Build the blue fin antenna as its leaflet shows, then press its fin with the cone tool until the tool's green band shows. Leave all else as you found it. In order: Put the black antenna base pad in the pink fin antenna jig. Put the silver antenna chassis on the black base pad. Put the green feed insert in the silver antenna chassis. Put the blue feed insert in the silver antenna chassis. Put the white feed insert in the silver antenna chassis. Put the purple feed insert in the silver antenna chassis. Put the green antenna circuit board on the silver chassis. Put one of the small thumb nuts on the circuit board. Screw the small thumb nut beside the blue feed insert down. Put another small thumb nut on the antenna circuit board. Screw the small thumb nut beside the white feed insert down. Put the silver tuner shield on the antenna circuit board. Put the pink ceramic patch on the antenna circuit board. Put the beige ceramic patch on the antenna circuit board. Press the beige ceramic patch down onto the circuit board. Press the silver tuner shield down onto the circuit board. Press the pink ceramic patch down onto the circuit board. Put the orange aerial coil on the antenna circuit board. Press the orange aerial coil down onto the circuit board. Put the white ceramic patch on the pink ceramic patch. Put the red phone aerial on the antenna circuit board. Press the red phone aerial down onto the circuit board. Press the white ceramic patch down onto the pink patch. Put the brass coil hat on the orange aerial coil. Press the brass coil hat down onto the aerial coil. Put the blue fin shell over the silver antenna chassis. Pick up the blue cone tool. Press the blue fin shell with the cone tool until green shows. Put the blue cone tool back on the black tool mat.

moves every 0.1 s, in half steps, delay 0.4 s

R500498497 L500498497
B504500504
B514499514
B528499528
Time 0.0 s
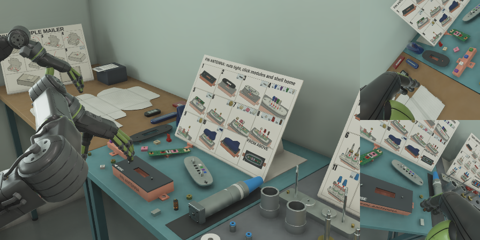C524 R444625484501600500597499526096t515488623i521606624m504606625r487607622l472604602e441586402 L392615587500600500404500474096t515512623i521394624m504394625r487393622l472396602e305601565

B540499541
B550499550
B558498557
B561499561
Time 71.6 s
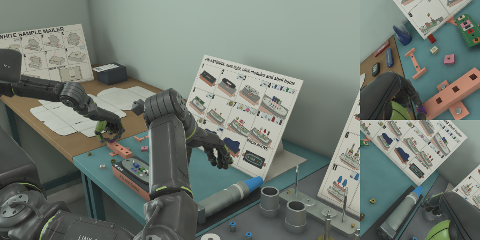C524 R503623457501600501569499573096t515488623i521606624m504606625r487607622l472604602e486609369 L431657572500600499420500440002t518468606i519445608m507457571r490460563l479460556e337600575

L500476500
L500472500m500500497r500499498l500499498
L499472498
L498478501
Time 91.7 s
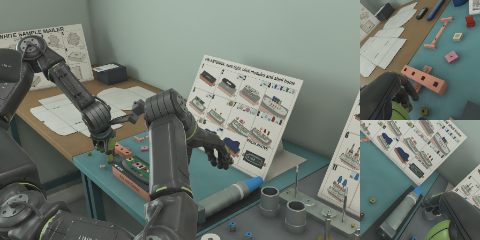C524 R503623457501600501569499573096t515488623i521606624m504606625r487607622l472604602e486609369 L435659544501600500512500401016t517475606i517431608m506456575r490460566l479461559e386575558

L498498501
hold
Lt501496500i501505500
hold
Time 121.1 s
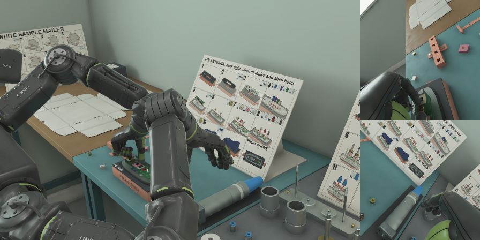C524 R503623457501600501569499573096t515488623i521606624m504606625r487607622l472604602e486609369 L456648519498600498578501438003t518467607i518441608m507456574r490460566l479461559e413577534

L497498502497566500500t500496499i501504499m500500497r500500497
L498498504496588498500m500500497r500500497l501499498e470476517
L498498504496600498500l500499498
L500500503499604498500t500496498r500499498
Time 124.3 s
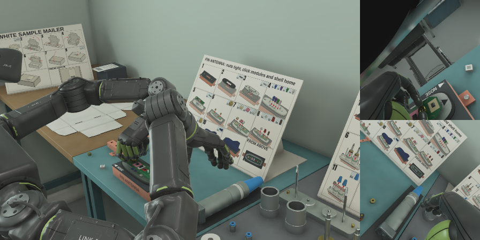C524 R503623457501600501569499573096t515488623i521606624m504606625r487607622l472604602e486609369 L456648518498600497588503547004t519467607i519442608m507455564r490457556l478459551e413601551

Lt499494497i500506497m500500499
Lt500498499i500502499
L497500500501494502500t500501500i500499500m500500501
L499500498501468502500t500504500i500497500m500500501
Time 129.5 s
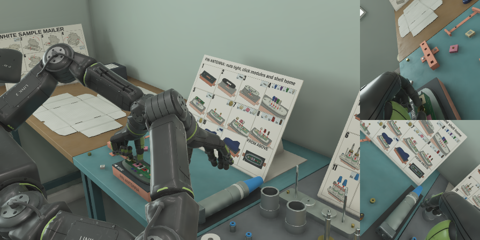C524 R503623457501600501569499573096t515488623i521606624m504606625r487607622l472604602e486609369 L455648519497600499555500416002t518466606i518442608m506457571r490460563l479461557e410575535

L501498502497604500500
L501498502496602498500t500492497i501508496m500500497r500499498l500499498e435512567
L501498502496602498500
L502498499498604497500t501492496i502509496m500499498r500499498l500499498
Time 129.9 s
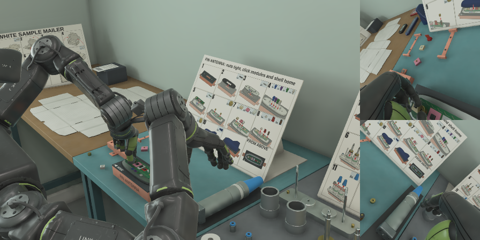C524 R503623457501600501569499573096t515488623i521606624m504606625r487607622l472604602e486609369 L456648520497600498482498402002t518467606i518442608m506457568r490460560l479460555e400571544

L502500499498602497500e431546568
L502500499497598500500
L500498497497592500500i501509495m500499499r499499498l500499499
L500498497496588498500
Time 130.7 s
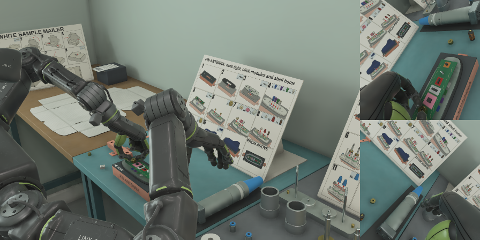C524 R503623457501600501569499573096t515488623i521606624m504606625r487607622l472604602e486609369 L457648520497600498400497508003t518467607i518443609m506455563r490457556l478458551e375588570

L499498496499596498500
L499498496497602500500
L496498495497604500500
L496498495497604500500
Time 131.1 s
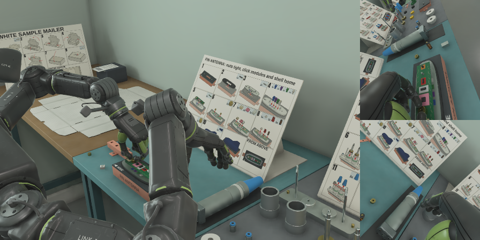C524 R503623457501600501569499573096t515488623i521606624m504606625r487607622l472604602e486609369 L457648520497600499425499566003t518467607i518443609m506455563r490457556l478458551e377605575

L496498495497606500500e581512456
L495498496499606498500
L495498496499602498500
L495498496500594500500e563486447
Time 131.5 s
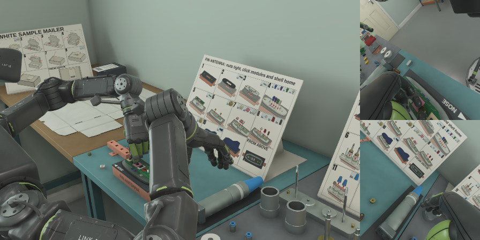C524 R503623457501600501569499573096t515488623i521606624m504606625r487607622l472604602e486609369 L457648519497600499490501600003t519467607i518443609m506455563r490457556l478458551e392613570

L494498499500568500500e545472460
L496498498501534502500
hold
Lt498492496
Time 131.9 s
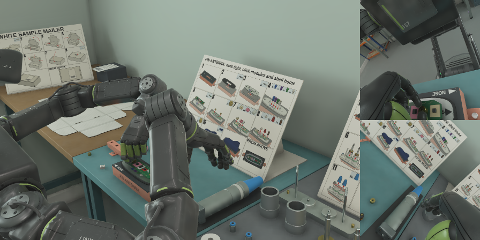C524 R503623457501600501569499573096t515488623i521606624m504606625r487607622l472604602e486609369 L457648518498600498560503580003t519467607i518443609m506455563r490457556l478458551e407613560

L497498500
Lt499496498i501504498
L497498500502498499500t501500500i500501500
L497498500503482500500t501502500i500498500
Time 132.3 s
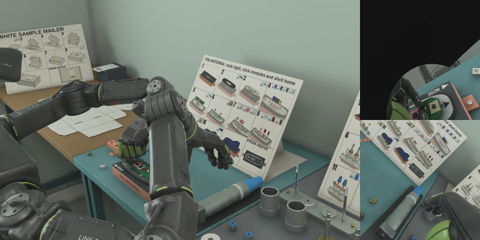C524 R503623457501600501569499573096t515488623i521606624m504606625r487607622l472604602e486608369 L457648518497600498571504570003t519467607i518443609m506455563r490457556l478458551e410611557

L498498501504452502500t500505501i499495500e469496525
L500498503504426502500t499508501i499490499m500501503r500501502l500501501
L498498504503410500500t498505500i499492499m500501506r501503503l501502505
L498498504503402500500t499500499m500502508r500502506l500501503e423490551
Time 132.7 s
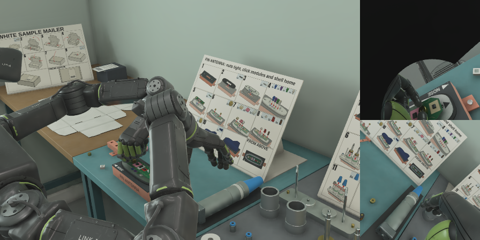C524 R503623457501600501569499573096t515488623i521606624m504606625r487607622l472604602e486608369 L457648518498600498567503574004t520467607i518443609m506455563r490457556l478458551e409611558

L498498504503398500500t499498499i500499500m500501507r500501504l501502505
L500498503503396500500m500500505r500500503l500500503
L500498503503398500500r500500502e422468529
L498496504503400500500m500500502r500500502l500500502
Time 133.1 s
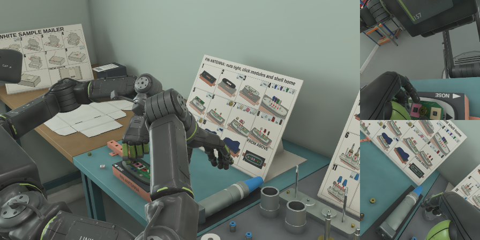C524 R503623457501600501569499573096t515488623i521606624m504606625r487607622l472604602e486609369 L457648519497600499511501599014t518474607i517434608m506456569r490460559l478460554e396610567

L497498502502406499500m500500501r500500502e440442506
L497500502502412499500r500500502
L495498504503416500500r500500502l501500501e471428484
L497496502501418502500r500500502
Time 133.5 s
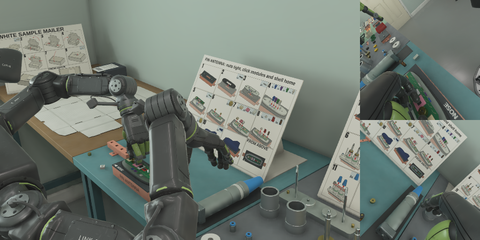C524 R503623457501600501569499573096t515488623i521606624m504606625r487607622l472604602e486609369 L457648519497600499440499580012t518472607i517434608m506456573r490460563l478460557e380604574

L496498501503418500500
L496498501503416500500l500501501
L496498501503412500500
L497498502503404500500e550442446
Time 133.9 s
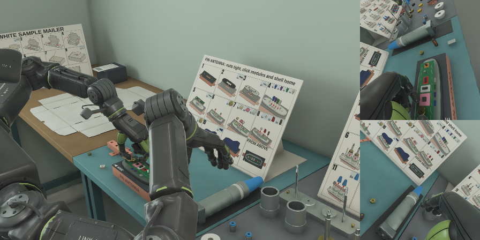C524 R503623457501600501569499573096t515488623i521606624m504606625r487607622l472604602e486609369 L457648520497600499404497529012t518472607i517434608m506457574r490460565l479460559e374589571

L497498502503400500500
L496498501504398502500e571452428
L496498501502396503500
L496500501502396503500e572474423
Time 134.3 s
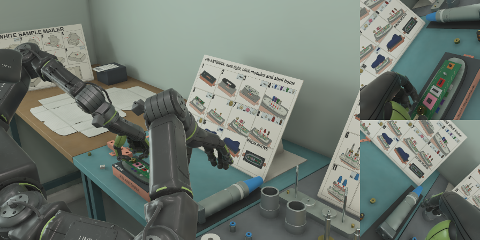C524 R503623457501600501569499573096t515488623i521606624m504606625r487607622l472604602e486609369 L456648520497600498407497465012t518472607i517434608m506457574r490460566l478461560e380578563

L494500499504400502500
L495498496504408502500
L496500498501426502500
L497506502501460502500
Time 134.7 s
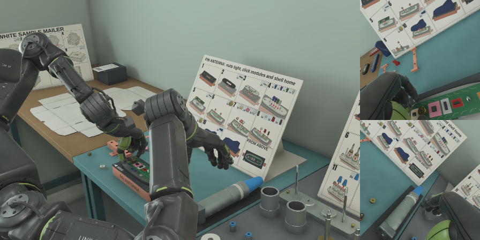C524 R503623457501600501569499573096t515488623i521606624m504606625r487607622l472604602e486609369 L456648520498600498456497410012t518472607i517434608m506457574r490460566l478461560e395570547

L496508505
hold
hold
hold
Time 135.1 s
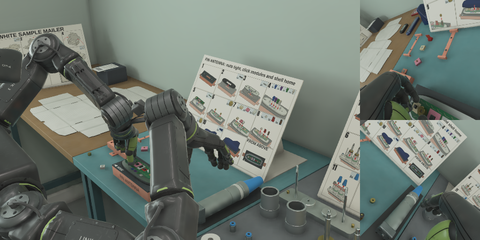C524 R503623457501600501569499573096t515488623i521606624m504606625r487607622l472604602e486609369 L456648520498600499507499400012t518472607i517434608m506457574r490460566l478461560e404570539

hold
Lt500496500i501504500
Lt500495500i501505500
Lt500498500i501505500
Lt500501500i500505500
Lt500502499i500505500
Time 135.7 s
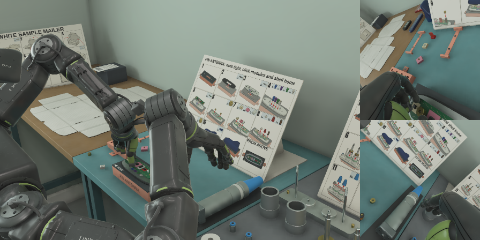C524 R503623457501600501569499573096t515488623i521606624m504606625r487607622l472604602e486609369 L456649521497600499507499400012t518472607i517434608m506457574r490460566l478461560e404571539

Li500505500
Li501505500
Li501505500
Li500503500
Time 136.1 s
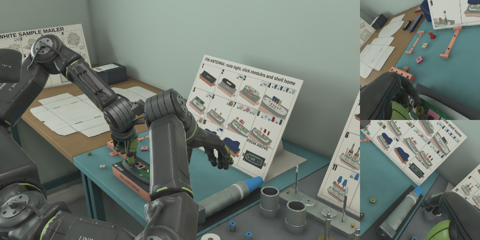C524 R503623457501600501569499573096t515488623i521606624m504606625r487607622l472604602e486609369 L456649520497600499507499400007t518471607i518440608m506457574r490460566l478461560e404571539

Lt501493498i501506496m500500499r500500499l501500499
Lt501485494i502512491m500500497r500500497l501500497
Lt502478489i504518485
Li504519485m500500497r500500497
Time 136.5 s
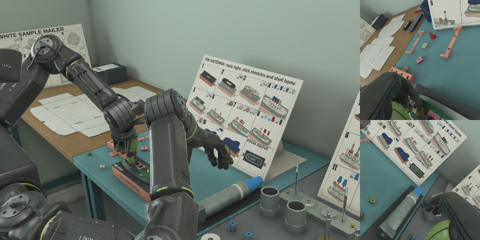C524 R503623457501600501569499573096t515488623i521606624m504606625r487607622l472604602e486609369 L456649521497600499507499400006t518472606i519445609m506457574r490460566l478461560e404571539

L500500503499524498500t502479488i504522484m500500497r500500497l501499497
L498500504497556500500i505523483m500500497e468492528
L498500504497584500500m500500497r500500497
L500500503497600500500t501480487m500500497r500500497l500500498
L500502503496608498500e427520576
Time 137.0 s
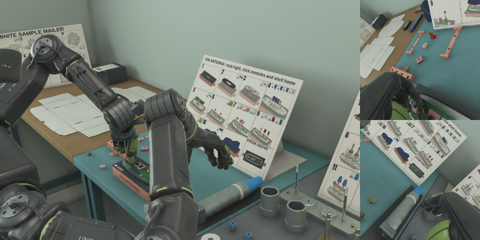C524 R503623457501600501569499573096t515488623i521606624m504606625r487607622l472604602e486609369 L456649520497600499505499400003t518468607i519444609m506456571r490460563l479461557e403570540

L500500503496612498500m500500497r500499498l500500498
L498500501496610498500e422544576
L498500501496604498500
L496500501498596497500t500480486m500499498r499499499l500499499
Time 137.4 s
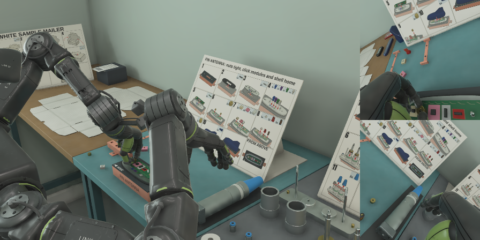C524 R503623457501600501569499573096t515488623i521606624m504606625r487607622l472604602e486609369 L456649521497600499445497417002t519468607i518444610m507456567r490460559l479460554e391572552

L496500501498588497500
L496500501499582498500
L497500500497582500500t498480486r500499499l500499499e489568533
L496500501496580498500
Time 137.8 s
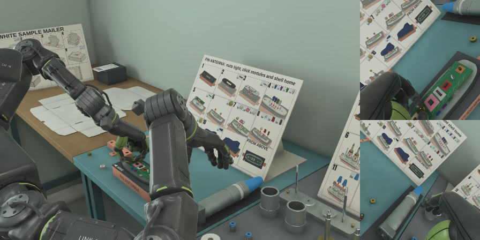C524 R503623457501600501569499573096t515488623i521606624m504606625r487607622l472604602e486609369 L457649521497600498402497480002t520467608i518444610m507456564r490459558l479460552e376582567

L496500501496558498500
L493500500499528498500
hold
Lt495481487i506524480r500499499
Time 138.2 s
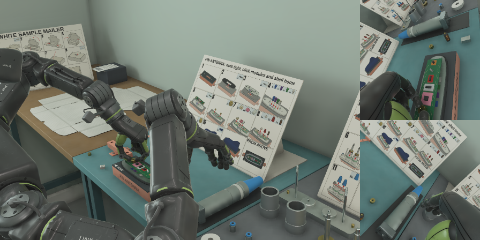C524 R503623457501600501569499573096t515488623i521606624m504606625r487607622l472604602e486609369 L457649521497600499408497539003t523467608i518444610m507455563r490458557l478459551e374595573

Lt497482490i505522483
Lt497492495i502511493
L493502500500498503500t501501500i500499500r500501501
L493502500501476502500t501503500i500498500
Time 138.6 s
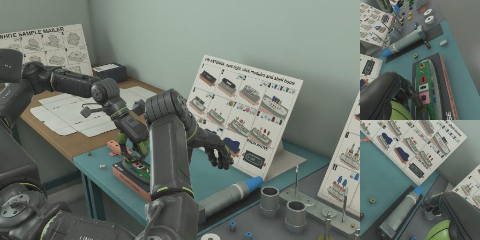C524 R503623457501600501569499573096t515488623i521606624m504606625r487607622l472604602e486609369 L457648521498600499417499555002t522467607i518443611m507455563r490458556l478458551e374597574

L493502500501448502500t502506501i500496500
L492500499501430502500t499508501i499491498m500501504r500501502l500501501
L493500500503422500500t497503500i499492498m500500506r500501506l501502505
L496500501503418500500t496498499i499494497m500500507l500501504
L496498501503412500500t497496499i500500499m500500506l500501503e539444459
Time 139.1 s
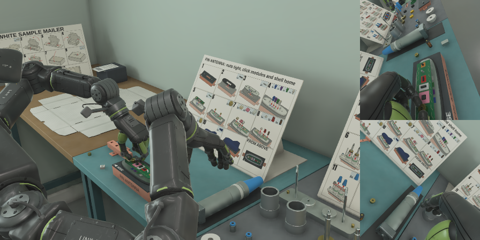C524 R503623457501600501569499573096t515488623i521606624m504606625r487607622l472604602e486609369 L457649521497600499410498544005t522468607i518441611m507455563r490458556l478458551e373594573

L496498501503406500500i501503499m500501505r500500502l500500502
L496498498503402500500i500503500m500501504r500500502e567446439
L496498498504402502500t499500500i500502500r500500502
L496498498504408502500t499500500r500500502l500500502
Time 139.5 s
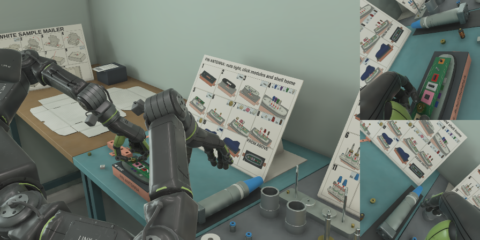C524 R503623457501600501569499573096t515488623i521606624m504606625r487607622l472604602e486609369 L456649521497600498401497487012t519471607i517433608m507456569r490459562l478460555e377583567

L496498498504420502500r500500502e560476439
L496498498501452502500
L497498500l501500501
hold
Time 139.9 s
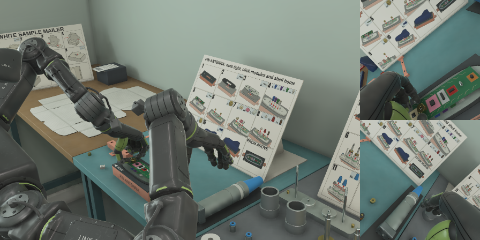C524 R503623457501600501569499573096t515488623i521606624m504606625r487607622l472604602e486609369 L455649521498600499433497426008t518470606i518436608m507457574r490459564l478460557e392574554

Ll501500501
L497498500500500500500t500495500i501505500l500501501
hold
Li501505500
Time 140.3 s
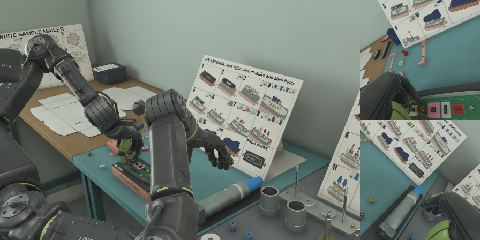C524 R503623457501600501569499573096t515488623i521606624m504606625r487607622l472604602e486609369 L455649520498600499457498410008t518470606i518436608m507457574r490459566l479460558e396572549

Lt500502500i500505500
Lt501498498i501505498
L498500501t501489494i502511493m500500497r500500497l501499498
Lt503481489i504516488
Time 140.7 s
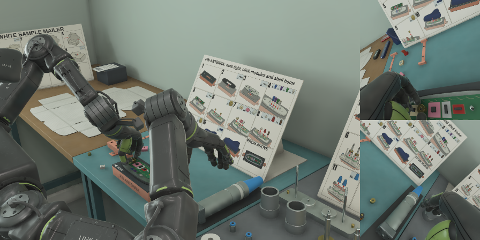C524 R503623457501600501569499573096t515488623i521606624m504606625r487607622l472604602e486609369 L455649520497600499457498410003t517467607i518440608m507457574r490459566l479461559e396572549

Lt503480489i504517488m500500497l501500497
L498498501500506500500t503479488i505519487m500500497r500500497l500500497
L498498501500534500500t502483491i503516490m500500497
L501500502497562500500t502486493i503513492m500500497r500500497l500500498
L501500502496574498500t500490495i502511494m500500497r500500497l501499498e446522552
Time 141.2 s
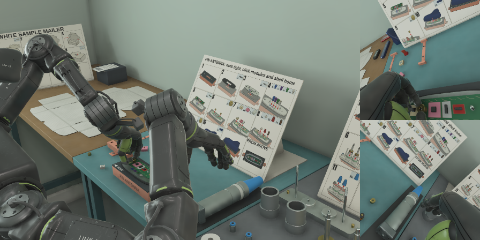C524 R503623457501600501569499573096t515488623i521606624m504606625r487607622l472604602e486609369 L455649520497600499457498410002t518466606i518442608m507457571r490459563l479461557e396572549

L500500500496576498500m500500497l501499498
L502500499499580498500t498488493i503513492m500500497r500499497l500499498
L502500499499574498500t498490495i503511493m500500497l500500498
L500500497499546498500t498488493i503514491m500499498l500499498
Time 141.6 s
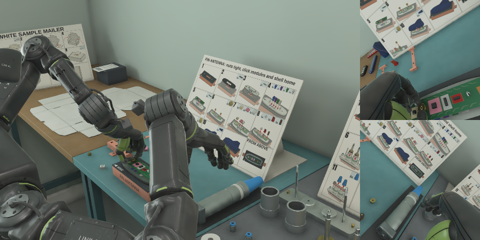C524 R503623457501600501569499573096t515488623i521606624m504606625r487607622l472604602e486609369 L455649521497600498427497431001t520465606i518442608m507457568r490460560l479460554e388575557

Lt499487493i503516490m500499498r499499499
Lt501485491i502517488m500499499r499499499l500499499
Lt501483490i503519487m500499499
Lt501487493i502514491
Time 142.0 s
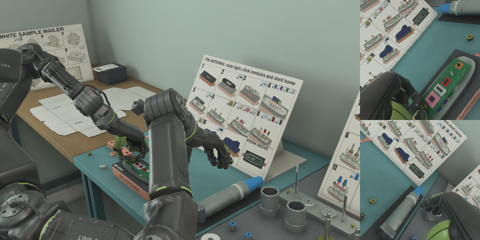C524 R503623457501600501569499573096t515488623i521606624m504606625r487607622l472604602e486609369 L456649522498600499404497473001t518465606i520442609m507457564r491459557l479460552e378582566

Lt501496498i501504498
Lt501502500i501499500m500501501
Lt500504501i500496500
Lt500506501i500493500r500501501l500500501
L498498497500500500500t499510500i498488499m500501505r500500502
Li498491499m500500506r500501506l501502505
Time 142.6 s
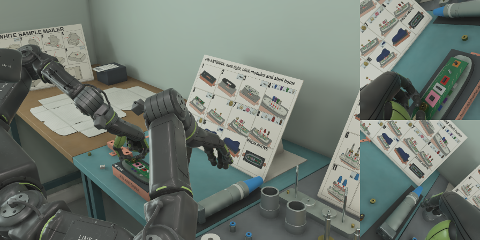C524 R503623457501600501569499573096t515488623i521606624m504606625r487607622l472604602e486609369 L456649522498600499403498474001t518465606i519442609m507455563r490458556l478458551e378582566

Lt500505500i499496499m500500506r500501505l500501503
Lm500500506l501503504
Li500501500r500500502l501502503
L498494501m499500504r500500502
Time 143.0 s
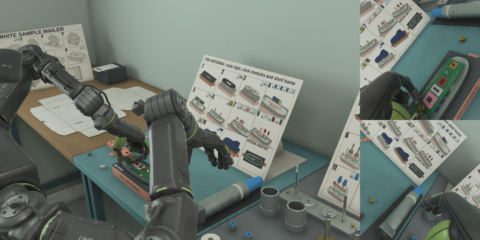C524 R503623457501600501569499573096t515488623i521606624m504606625r487607622l472604602e486609369 L456649520498600499403497475013t517473606i518432608m507457566r490459558l478459552e378582566

L502478499r500500502e497484492
L508464494r500500502l500500501
L525464480500498500500r500500502
L545476463500496500500r500500502l500499501
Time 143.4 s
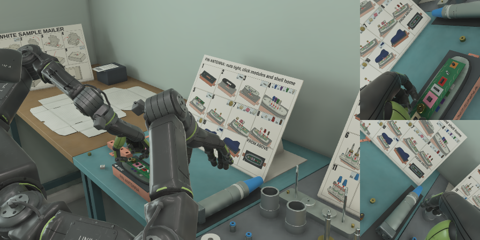C524 R503623457501600501569499573096t515488623i521606624m504606625r487607622l472604602e486609369 L456649521498600499403497474017t517476606i517431608m507457573r490460563l479462557e378582566

L566492447500494500500
L577506439502494499500l500499501e590490440
L581512434500492497500e591496431
L581518434500492497500e588506431
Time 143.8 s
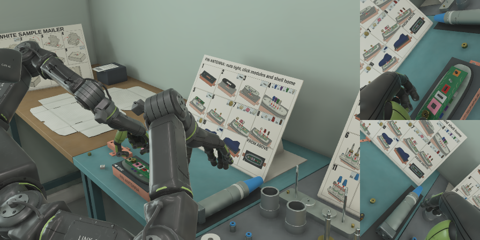C524 R503623457501600501569499573096t515488623i521606624m504606625r487607622l472604602e486609369 L460642518498600499404498473017t517476607i517431608m506457574r490460565l479462558e383578562

L579524435499492496500e584516429
L577528439499492496500e577524429
L569538445500494497500e572548443
L554544456500494497500e563570464
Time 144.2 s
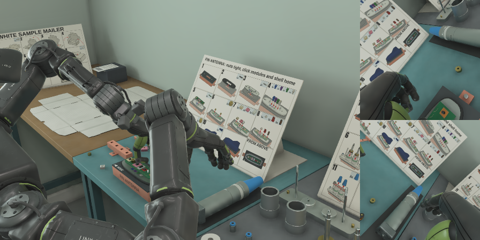C524 R503623457501600501569499573096t515488623i521606624m504606625r487607622l472604602e486609369 L477644504498600499405498468017t517476607i517431608m506457574r490460566l479461559e403578548

L530544476e543572488
L510536493e524556502
L500520500
L497506500
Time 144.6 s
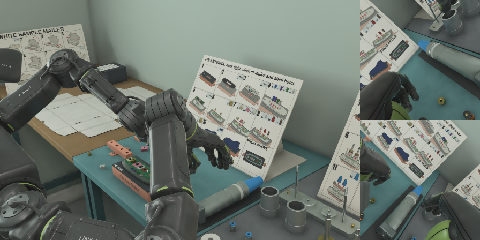C524 R503623457501600501569499573096t515488623i521606624m504606625r487607622l472604602e486609369 L493651492499600500407499464017t517476607i517431608m506457574r490460566l479461559e419587535

hold
hold
L497504500
L494512499e505520504
